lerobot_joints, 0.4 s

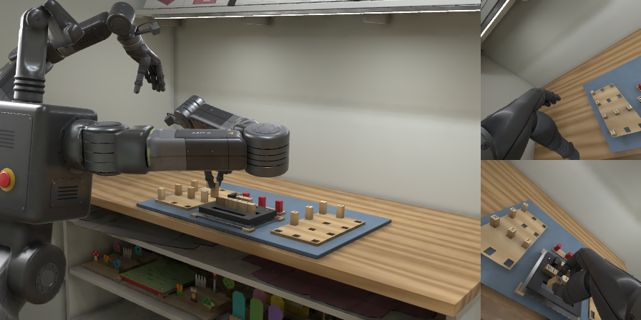R joints 100 67 -80 134 62 -90 77, 441 -258 112, 0 0 -100, 98 -21 0, 4, tips 15 32 124, 16 58 125, 7 45 63, -10 42 56, -22 42 51. L joints 129 17 -77 85 82 -100 67, 514 17 345, 0 0 -100, -100 0 0, 96, tips 15 12 123, 21 -106 124, 4 -106 125, -13 -107 122, -28 -104 102. Torso joints 186. Base. Camera -835 -1013 466, 87 46 -19, 48 -88 2
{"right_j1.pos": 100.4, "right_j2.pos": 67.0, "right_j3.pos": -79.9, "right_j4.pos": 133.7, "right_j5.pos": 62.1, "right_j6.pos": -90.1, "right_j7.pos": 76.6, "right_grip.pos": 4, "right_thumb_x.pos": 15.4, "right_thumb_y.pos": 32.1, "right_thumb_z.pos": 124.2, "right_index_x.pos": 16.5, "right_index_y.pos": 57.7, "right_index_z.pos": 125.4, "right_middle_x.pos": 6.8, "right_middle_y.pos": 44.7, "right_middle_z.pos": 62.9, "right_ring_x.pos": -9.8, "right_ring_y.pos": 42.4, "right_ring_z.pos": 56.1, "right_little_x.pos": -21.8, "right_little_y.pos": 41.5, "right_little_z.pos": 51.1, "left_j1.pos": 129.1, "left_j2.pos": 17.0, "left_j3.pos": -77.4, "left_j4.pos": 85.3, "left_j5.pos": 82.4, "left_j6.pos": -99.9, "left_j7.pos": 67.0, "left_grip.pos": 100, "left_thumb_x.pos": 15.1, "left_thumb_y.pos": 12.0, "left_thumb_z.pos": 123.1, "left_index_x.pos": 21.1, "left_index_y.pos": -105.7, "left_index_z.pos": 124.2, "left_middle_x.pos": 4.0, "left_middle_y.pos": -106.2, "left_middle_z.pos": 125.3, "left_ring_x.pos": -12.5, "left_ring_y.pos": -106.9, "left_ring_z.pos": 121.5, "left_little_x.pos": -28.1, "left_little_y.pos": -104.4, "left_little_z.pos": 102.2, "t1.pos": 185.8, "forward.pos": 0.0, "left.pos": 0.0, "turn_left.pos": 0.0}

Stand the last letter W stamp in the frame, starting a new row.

{"right_j1.pos": 98.3, "right_j2.pos": 67.4, "right_j3.pos": -84.6, "right_j4.pos": 136.0, "right_j5.pos": 54.2, "right_j6.pos": -88.3, "right_j7.pos": 82.9, "right_grip.pos": 0, "right_thumb_x.pos": 16.0, "right_thumb_y.pos": 42.9, "right_thumb_z.pos": 121.1, "right_index_x.pos": 16.9, "right_index_y.pos": 48.1, "right_index_z.pos": 122.2, "right_middle_x.pos": 6.8, "right_middle_y.pos": 44.7, "right_middle_z.pos": 62.8, "right_ring_x.pos": -9.9, "right_ring_y.pos": 42.6, "right_ring_z.pos": 55.9, "right_little_x.pos": -21.2, "right_little_y.pos": 41.1, "right_little_z.pos": 51.6, "left_j1.pos": 129.1, "left_j2.pos": 17.0, "left_j3.pos": -77.4, "left_j4.pos": 85.3, "left_j5.pos": 82.4, "left_j6.pos": -99.9, "left_j7.pos": 66.9, "left_grip.pos": 100, "left_thumb_x.pos": 15.1, "left_thumb_y.pos": 12.0, "left_thumb_z.pos": 123.1, "left_index_x.pos": 21.1, "left_index_y.pos": -105.7, "left_index_z.pos": 124.2, "left_middle_x.pos": 4.0, "left_middle_y.pos": -106.2, "left_middle_z.pos": 125.3, "left_ring_x.pos": -12.5, "left_ring_y.pos": -106.9, "left_ring_z.pos": 121.5, "left_little_x.pos": -28.1, "left_little_y.pos": -104.4, "left_little_z.pos": 102.2, "t1.pos": 185.8, "forward.pos": 0.0, "left.pos": 0.0, "turn_left.pos": 0.0}
